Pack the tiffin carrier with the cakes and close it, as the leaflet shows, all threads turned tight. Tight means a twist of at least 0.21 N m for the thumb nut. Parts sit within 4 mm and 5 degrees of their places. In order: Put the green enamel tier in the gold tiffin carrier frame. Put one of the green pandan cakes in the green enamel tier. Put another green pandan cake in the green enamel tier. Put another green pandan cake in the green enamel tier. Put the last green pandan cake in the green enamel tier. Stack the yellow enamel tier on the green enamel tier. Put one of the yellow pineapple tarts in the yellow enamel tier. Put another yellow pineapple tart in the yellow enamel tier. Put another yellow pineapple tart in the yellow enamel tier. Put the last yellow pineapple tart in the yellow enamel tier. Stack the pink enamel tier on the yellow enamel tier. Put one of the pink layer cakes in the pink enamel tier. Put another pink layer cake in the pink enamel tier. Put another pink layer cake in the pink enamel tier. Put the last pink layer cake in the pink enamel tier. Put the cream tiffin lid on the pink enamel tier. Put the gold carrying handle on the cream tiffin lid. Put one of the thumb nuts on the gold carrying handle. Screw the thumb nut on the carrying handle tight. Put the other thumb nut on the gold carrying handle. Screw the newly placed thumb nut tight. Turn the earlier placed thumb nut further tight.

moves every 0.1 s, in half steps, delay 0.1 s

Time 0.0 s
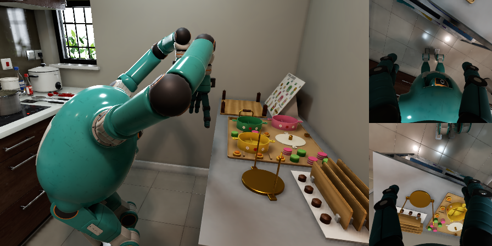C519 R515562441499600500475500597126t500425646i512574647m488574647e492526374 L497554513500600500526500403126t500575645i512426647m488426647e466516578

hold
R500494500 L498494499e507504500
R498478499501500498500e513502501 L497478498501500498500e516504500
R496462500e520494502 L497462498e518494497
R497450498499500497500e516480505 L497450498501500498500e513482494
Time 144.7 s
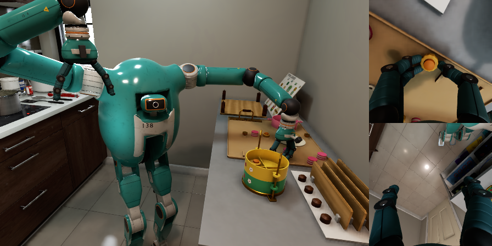C519 R428536414500600501584500555126t500425646i512574647m488574647e361511417 L611619477500600500405500469028t500521645i512475647m488478646e585543544

L501444491500490500500i500510497
L499422471500482500500t500491497
L497416447500476500500
L497422424502472501500
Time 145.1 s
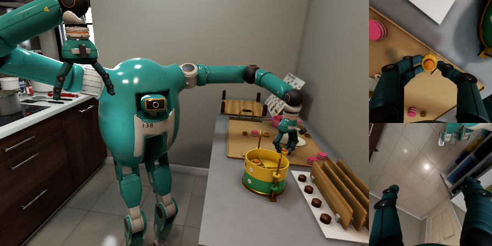C519 R428536414500600501584500555126t500425646i512574647m488574647e361510417 L611606472500600499409500459025t500520645i512477646m488479646e585539543

L495434413503472499500
L482444407501472498500
L466452409498472499500
L451464412498472499500
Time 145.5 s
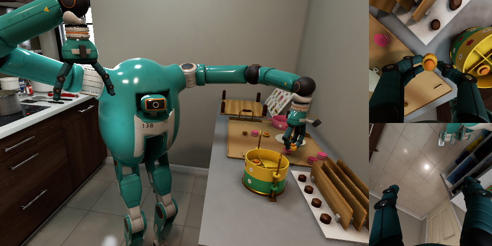C519 R429536414500600501584500555126t500425646i512574647m488574647e361511417 L608592453500600500420500441024t500520645i512478646m488480646e584537526

L439476416501474498500
L429486417501474498500
L426492425500474500500
L437496441500478500500t500491497m500507498
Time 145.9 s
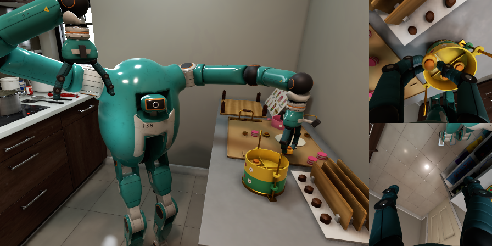C519 R428536414500600501584500555126t500425646i512574647m488574647e361510417 L593587435500600500433500425024t500520645i512478646m488480646e578535509

L452498459498484499500
L475500480498490499500
hold
hold
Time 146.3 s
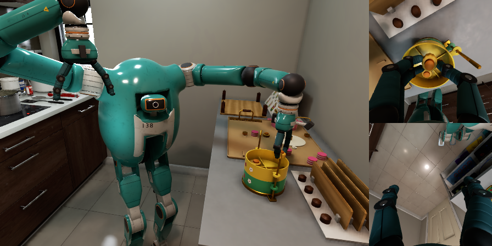C519 R428536414500600501584500555126t500425646i512574647m488574647e361510417 L585587427501600500442500419023t500520645i512478646m488480646e574535501

hold
L500500500
L498510499
L498528499
L498544499
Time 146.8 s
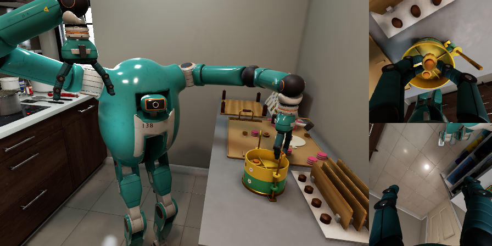C519 R428536414500600501584500555126t500425646i512574647m488574647e361510417 L585589427501600500442500419023t500520645i512478646m488480646e574535501

L498548499501502503500
L498544499
L500532500
L500522500
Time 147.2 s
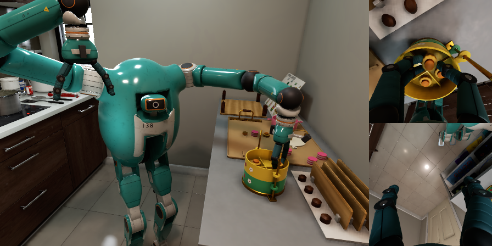C519 R428536414500600501584500555126t500425646i512574647m488574647e361511417 L584598427499600500441500419023t500520645i512478646m488480646e574540501

L500514500
L500508500
hold
hold
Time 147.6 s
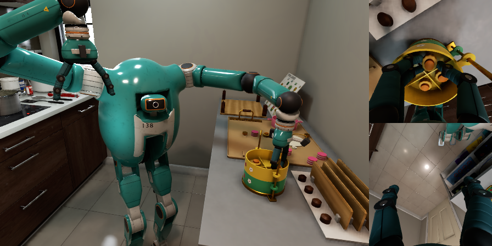C519 R428536414500600501584500555126t500425646i512574647m488574647e361511417 L584601427499600500441500419023t500520645i512478646m488480646e574542501

Lt500493498i500506499m500505498
L502502501t500498500i500502500m500502500
Lt500501500i500499500m500499500
Lt500502500i500498500m500498500
Lt500503500i500497500m500496500
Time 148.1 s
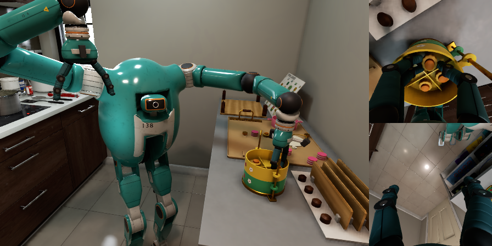C519 R428536414500600501584500555126t500425646i512574647m488574647e361511417 L585601427499600500441500419026t500521645i512477646m488479646e574542501

Lt500503500i500496500m500496500
hold
Lt500503500i500499500m500498500
Lt500503500i500501500m500498500
Li500501500
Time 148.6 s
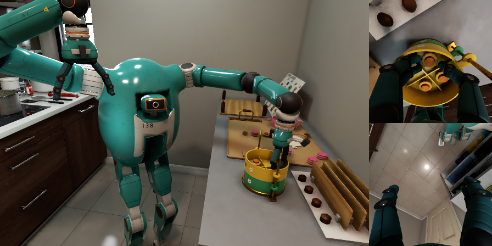C519 R428536414500600501584500555126t500425646i512574647m488574647e361511417 L585601427499600500441500419034t500525645i512473646m488475646e574542501

hold
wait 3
L500474500t500504500i500496500m500496500
L501446503500498500500
L503422511500494500500t500504500
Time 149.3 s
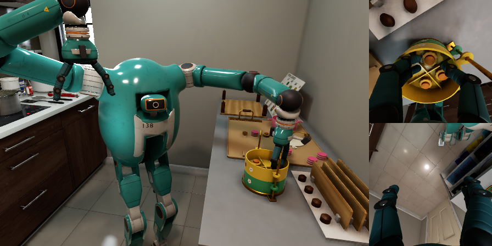C519 R429536414500600501584500555126t500425646i512574647m488574647e361511417 L585598427500600500441500419039t500529645i512472646m488472647e574541501

L505416526500488500500m500498500
L514440558500484500500
L523474586502480501500
L529498599502480501500e534486598
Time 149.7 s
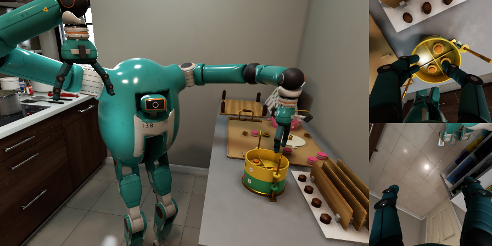C519 R428537414500600501584499555126t500425646i512574647m488574647e361510417 L587583437500600500449500414045t500532645i512470646m488470647e577533507

L528506601500480500500
L526512600499480502500
L526516600501480503500
L525520597502480501500
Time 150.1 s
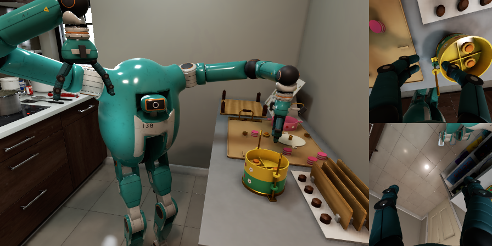C519 R428536414500600501584499555126t500425646i512574647m488574647e361511417 L593585459500600499463499407045t500532645i512470646m488470647e584531530

L527522598502480501500
L527524598500480500500
L525526597500480500500
L525528597500480500500
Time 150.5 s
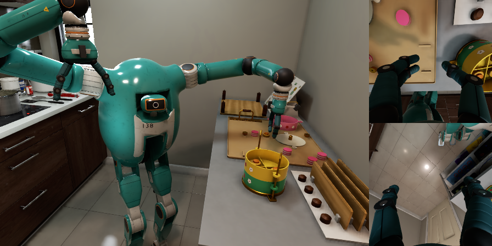C519 R428536414500600501584499555126t500425646i512574647m488574647e361511417 L599590480500600500478500402045t500532645i512470646m488470647e584530551

L525528597502480501500
L525528597501480503500
L526528595500480500500
L526526595500480500500
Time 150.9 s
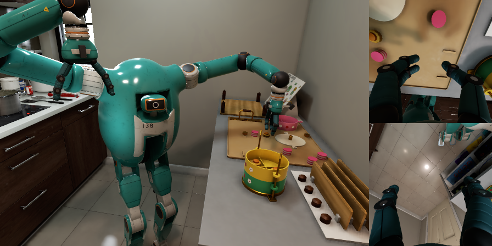C519 R428536414500600501584499555126t500425646i512574647m488574647e361511417 L605596502500600500493500400045t500532645i512470646m488470647e579526568

L525526597500480500500
L525528597500480500500
L526528595500480500500
L526528595500480500500
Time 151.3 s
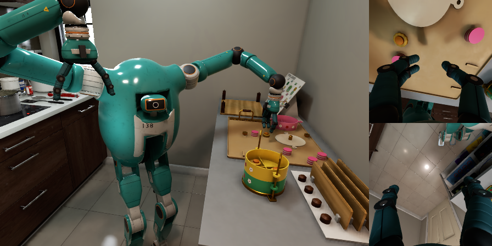C519 R428536414500600501584499555126t500425646i512574647m488574647e361511417 L611602523500600500509500400045t500532645i512470646m488470647e572520580

L524528592500482500500
L519528570501486498500
L512528542503488499500
L506518520
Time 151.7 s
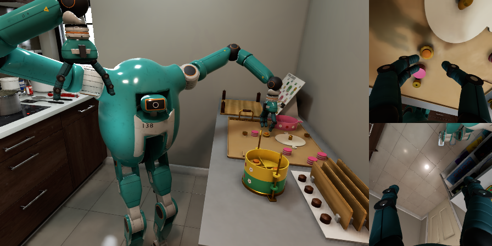C519 R428536414500600501584500555126t500425646i512574647m488574647e361511417 L616608540500600500521500402045t500532645i512470646m488470647e567516586

L501506505500498500500
hold
hold
L501520498
